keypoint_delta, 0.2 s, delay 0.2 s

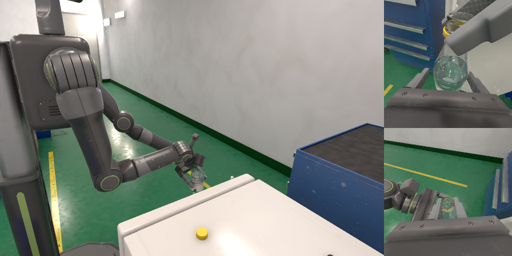R 51 529 956, 37 62 69, 88 0 -48, 28. L 55 634 957, 65 52 -55, -65 1 -76, 94. Camera 1342, 1 35 94, 100 -4 0

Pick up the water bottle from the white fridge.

R500499500504500498496500502 L499499500506501506496501494
